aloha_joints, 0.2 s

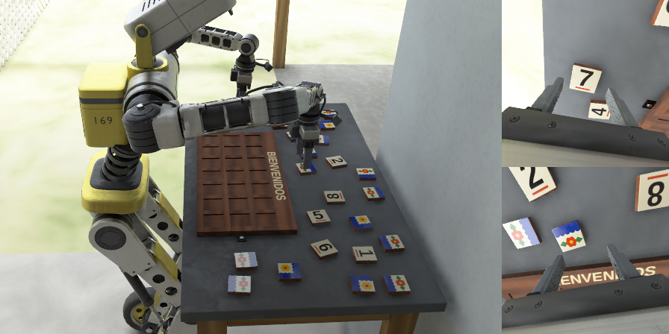R joints 101 1 -113 74 108 -71 63, 468 37 885, 0 0 -100, 8 -100 0, 70. L joints -23 84 16 112 84 -92 19, 310 438 871, -12 0 -99, -2 -100 0, 70. Torso joints 380. Base. Camera 165 -1304 1740, 9 83 -55, 100 -9 4
[-0.399, 1.468, 0.279, 1.958, 1.473, -1.604, 0.335, 0.64, 1.756, 0.020, -1.980, 1.286, 1.878, -1.241, 1.093, 0.64, 0.380, 0.000, 0.000, 0.000]

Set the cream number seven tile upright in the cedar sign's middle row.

[-0.409, 1.480, 0.229, 1.949, 1.463, -1.553, 0.325, 0.64, 1.757, 0.020, -1.981, 1.287, 1.877, -1.240, 1.094, 0.64, 0.380, 0.000, 0.000, 0.000]
